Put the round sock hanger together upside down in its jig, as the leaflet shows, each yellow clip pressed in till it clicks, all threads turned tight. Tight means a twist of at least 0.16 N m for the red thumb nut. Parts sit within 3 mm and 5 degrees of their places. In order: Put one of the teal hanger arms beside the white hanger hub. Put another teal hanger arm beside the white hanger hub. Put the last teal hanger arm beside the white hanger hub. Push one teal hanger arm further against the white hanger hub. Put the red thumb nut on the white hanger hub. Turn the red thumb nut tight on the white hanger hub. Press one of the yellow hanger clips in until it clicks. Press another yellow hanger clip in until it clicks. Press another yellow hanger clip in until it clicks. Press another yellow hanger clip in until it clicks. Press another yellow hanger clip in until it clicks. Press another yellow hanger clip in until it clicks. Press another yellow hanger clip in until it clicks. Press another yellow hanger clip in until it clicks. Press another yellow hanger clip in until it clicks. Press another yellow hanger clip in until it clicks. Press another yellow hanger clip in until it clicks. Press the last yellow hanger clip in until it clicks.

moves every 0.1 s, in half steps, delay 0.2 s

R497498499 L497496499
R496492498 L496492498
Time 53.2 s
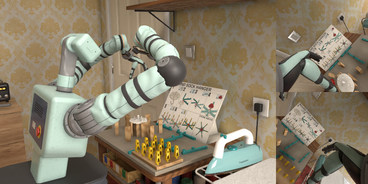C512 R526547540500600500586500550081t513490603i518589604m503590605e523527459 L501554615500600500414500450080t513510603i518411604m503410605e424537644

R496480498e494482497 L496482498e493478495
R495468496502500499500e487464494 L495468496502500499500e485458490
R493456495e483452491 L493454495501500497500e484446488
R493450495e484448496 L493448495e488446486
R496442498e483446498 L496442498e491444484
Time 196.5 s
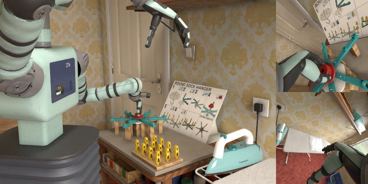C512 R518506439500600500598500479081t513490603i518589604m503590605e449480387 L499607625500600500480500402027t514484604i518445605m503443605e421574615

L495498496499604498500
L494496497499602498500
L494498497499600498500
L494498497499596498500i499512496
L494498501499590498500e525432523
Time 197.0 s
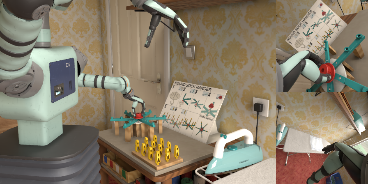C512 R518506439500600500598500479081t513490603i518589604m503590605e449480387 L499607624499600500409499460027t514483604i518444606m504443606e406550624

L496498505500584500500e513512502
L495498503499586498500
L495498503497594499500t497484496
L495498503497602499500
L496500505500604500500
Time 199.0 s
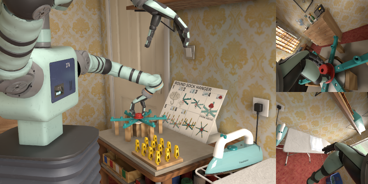C512 R518506439500600500598500479081t513490603i518589604m503590605e449480387 L498608626500600500598500479026t512483604i517445605m503443606e454540628

L500498496502546499500
hold
L498498497500502500500
hold
L498498497500498500500t500490498i500506498m500505498
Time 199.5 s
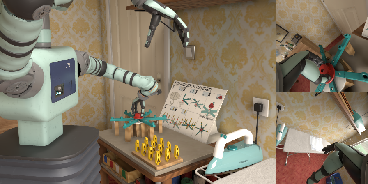C512 R518506439500600500598500479081t513490603i518589604m503590605e449480387 L499608626500600500569500428026t512483604i517445605m503443606e448542629

L498498497500494500500t500498500i500501500m500501500
L498498497500490500500t500501500i500499500m500499500
L497498499500488500500t500502500i500499500m500499500
L497498499500480500500t500502500i500499500m500498500
L496496498499462498500t500503500i500498500m500498500
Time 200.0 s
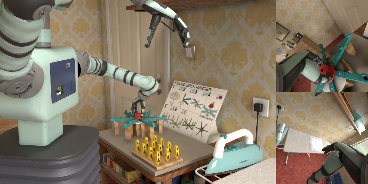C512 R518506439500600500598500479081t513490603i518589604m503590605e449480387 L499608626500600500572500430029t512484604i518443605m503442606e449542629

L497496499499442498500t500506500i500489500m500491500
L496496500500420500500t501504500i500488499
L495496499500404500500t501502500
L496494498500398500500t501500500i500498500
L496494498500398500500
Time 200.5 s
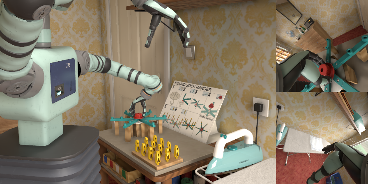C512 R518506439500600500598500479081t513490603i518589604m503590605e449480387 L499608626500600500595500470043t512490604i518434605m503434606e454538628

L495496499500400500500e486494503
L495496499500398500500i500501500
L495496496499398498500
L495498496499400498500e456486511
L496498498500400500500e433508511
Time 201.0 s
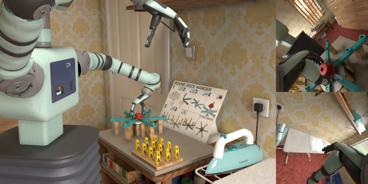C512 R518506439500600500598500479081t513490603i518589604m503590605e448479387 L498608626500600500578500563045t513490604i518432605m503432606e453534629

L497496495500400500500e413534508
L496496498499398498500e404530505
L496496498501398497500
L496498498502398499500
L498496497502398499500e414502491
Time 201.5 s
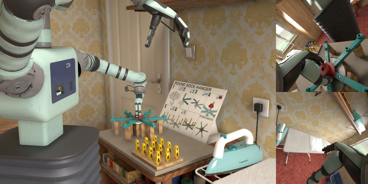C512 R518506439500600500598500479081t513490603i518589604m503590605e448480387 L498608625499600500491500600045t513490604i518432605m503432606e434536632

L500496496501398497500
L499498498501402497500e439482491
L498498497502410499500e455488489
Re503504501 L500496493501418497500e459514489
L500496493501418497500m500501499e454566476
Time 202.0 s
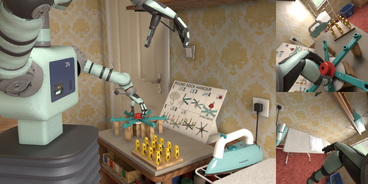C512 R518506439500600500598500479081t513490603i518589604m503590605e449479387 L498608625498600500412499547045t513490604i518432605m503432606e414533630

L502496496502412499500e460602466
L503496501503404498500
L503494501503398498500
L502494499504396500500
L502494499504398502500
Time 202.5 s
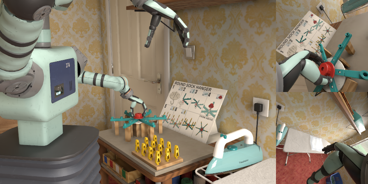C512 R518506439500600500598500479081t513490603i518589604m503590605e449480387 L499608624499600499406499465044t513490604i518432605m503433605e404550624

L503494501503398501500
L501496502504396502500
L500494500504426502500
L502494496504470502500
hold
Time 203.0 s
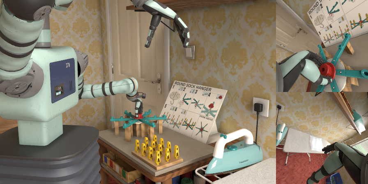C512 R518506439500600500598500479081t513490603i518589604m503590605e449480387 L499608625501600498479498402044t513490604i518432605m503433605e420574615

hold
hold
L497496499
Lt500496500i500503500m500503500
Lt500495500i500505500m500505500
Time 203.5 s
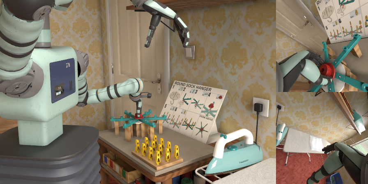C512 R518506439500600500598500479081t513490603i518589604m503590605e449480387 L499607625500600500492500400044t513490604i518432605m503433605e425579611

Lt500495500i500505500
Lt500496500i500505500m500504500
Lt500496500i500505500m500504500
Lt499501500i500505500m500504500
Li500505500m500504500
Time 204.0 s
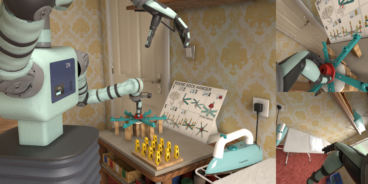C512 R518506439500600500598500479081t513490603i518589604m503590605e449480387 L499607625500600500492500400035t513485604i518438605m503438605e425579611

Li500505500m500504500
Lt500495500i500502500m501500500
Lt501489498i500504498m500501499
Lt501484497i500507498m500503499
Lt500488498i500506498
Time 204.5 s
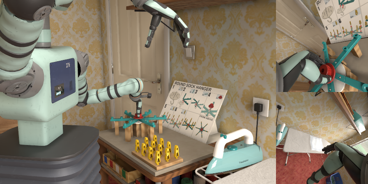C512 R518506439500600500598500479081t513490603i518589604m503590605e449480387 L499607625500600500492500400030t513486605i518443606m503442605e425579611

L497496499500510500500i500507498m500505499
L497496499500546500500
L496496498500582500500
L496496498499600498500t500487497i499508498
L496498498499604498500t500485497i499509498
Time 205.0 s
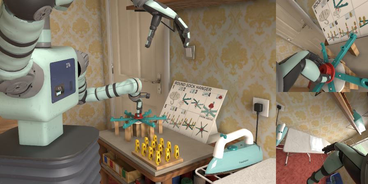C512 R518506439500600500598500479081t513490603i518589604m503590605e449480387 L499608625499600500477500403027t513483604i518444605m503442605e421574615

L494496497499604498500t500484496m501505498
L495496499499602498500i499510497
L495498499499598498500t499485497m501506498
L495498499499594498500
L495498503499588498500e523444519
